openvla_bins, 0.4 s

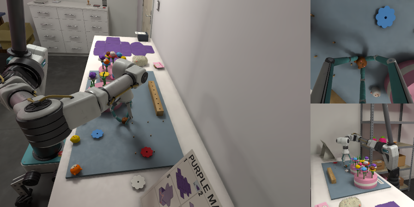R -159 87 872, -11 78 62, -59 -55 59, 30, tips 0 -23 199, 15 8 197, -20 14 199. Base. Camera 652, 11 -78 -62

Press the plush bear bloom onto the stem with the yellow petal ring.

130 110 114 128 128 128 22 128 128 128 129 129 128 127 127 128 128 128 128
